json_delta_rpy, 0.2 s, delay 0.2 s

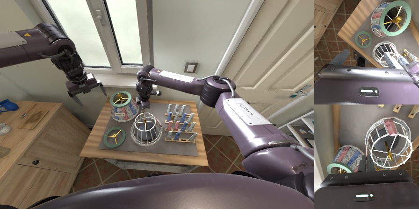R 566 38 246, 17 12 -98, -96 -22 -19, 4. L 533 284 400, 0 0 -100, 49 -87 0, 110. Base. Camera 133 -5 806, 62 -7 -78, -11 -99 0

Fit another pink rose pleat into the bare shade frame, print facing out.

{"right": {"position": {"x": 2.2, "y": 0.5, "z": -9.8}, "grip": 0.00}}
